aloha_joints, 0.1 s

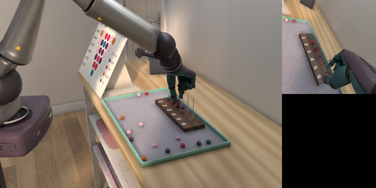R joints 6 34 17 94 36 33 -79, 576 161 127, 1 0 -100, 52 85 0, 12, tips 15 28 124, 15 66 125, 6 44 74, -10 41 65, -21 39 59. Torso joints 690. Camera 521 -921 598, -6 92 -39, 100 4 -5
[0.104, 0.600, 0.301, 1.644, 0.622, 0.584, -1.381, 0.13, 0.015, 0.028, 0.124, 0.015, 0.066, 0.125, 0.006, 0.044, 0.074, -0.010, 0.041, 0.065, -0.021, 0.039, 0.059, 0.690]

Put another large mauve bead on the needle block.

[0.275, 0.601, 0.349, 1.723, 0.661, 0.600, -1.557, 0.13, 0.015, 0.028, 0.124, 0.015, 0.066, 0.125, 0.006, 0.044, 0.074, -0.010, 0.041, 0.066, -0.021, 0.039, 0.060, 0.690]
